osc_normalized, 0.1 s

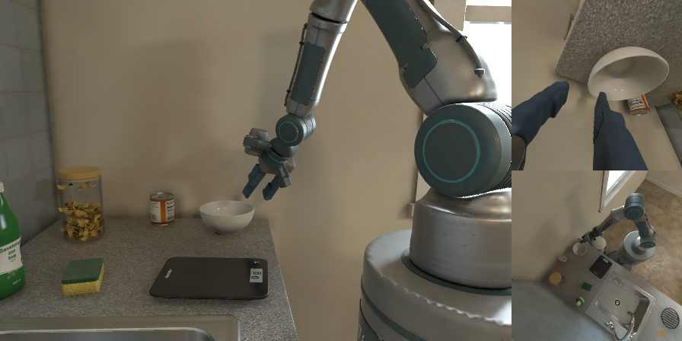R 329 -530 109, 42 -50 -76, 89 37 25, 46. Camera 366 521 376, -5 -98 -19, -100 5 1

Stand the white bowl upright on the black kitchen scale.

[0.005, -0.004, -0.014, 0.000, 0.000, 0.000, -0.02]
